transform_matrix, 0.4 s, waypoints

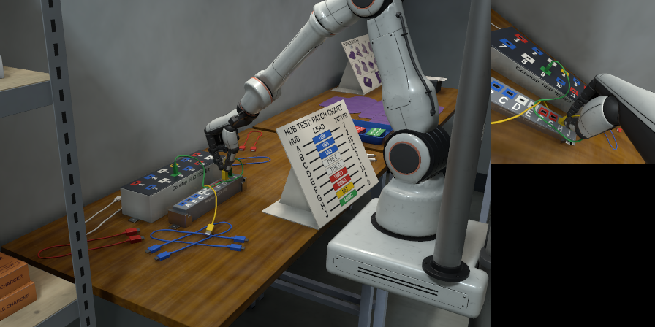R 649 -103 975, 3 -11 -99, 100 -8 4, 0, tips 22 54 176, 24 74 177, 9 61 93, -14 58 83, -30 58 75. Base. Camera -218 1150 1560, 50 -79 -36, -84 -54 1
matrix: 0.086 0.996 0.028 0.649 0.991 -0.083 -0.109 -0.103 -0.107 0.037 -0.994 0.975; gripper: 0.000; thumb: 0.022 0.054 0.176; index: 0.024 0.074 0.177; middle: 0.009 0.061 0.093; ring: -0.014 0.058 0.083; little: -0.030 0.058 0.075
base: 0.000 0.000 0.000

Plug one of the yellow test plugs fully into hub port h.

matrix: 0.083 0.997 0.011 0.646 0.991 -0.081 -0.105 -0.104 -0.104 0.019 -0.994 0.962; gripper: 0.001; thumb: 0.025 0.082 0.165; index: 0.028 0.048 0.165; middle: 0.009 0.064 0.089; ring: -0.014 0.061 0.080; little: -0.030 0.059 0.073
base: 0.000 0.000 -0.001
